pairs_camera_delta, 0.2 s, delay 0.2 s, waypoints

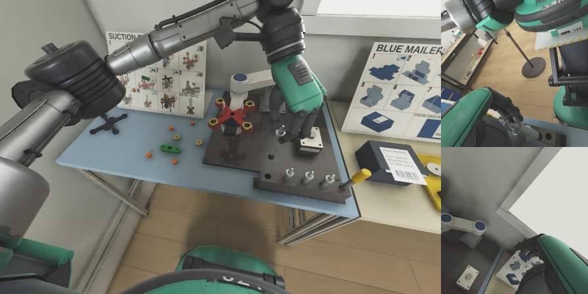R 288 -245 154, 3 60 80, 19 -79 59, 96, tips 15 -12 123, 21 106 124, 4 106 125, -13 107 122, -28 104 102. L 127 -31 342, 3 61 79, -50 -68 54, 14, tips 15 -31 124, 24 -60 126, 6 -59 125, -10 -41 57, -22 -41 52. Base. Head 11 45. Camera 481, -3 -60 -80

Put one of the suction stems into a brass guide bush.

R: position x=+0 y=+0 z=+0 rotation rx=-0.1 ry=-0.2 rz=+0.2 | L: position x=-37 y=-89 z=-24 rotation rx=-0.1 ry=-4.6 rz=-6.3 grip=-13 thumb thumb_x=+1 thumb_y=-11 thumb_z=-3 index index_x=-1 index_y=+6 index_z=-2 middle middle_x=+0 middle_y=+5 middle_z=-2 ring ring_x=-1 ring_y=-2 ring_z=-2 little little_x=+0 little_y=+0 little_z=+0 | base forward=+0 left=+0 turn_left=+0.0
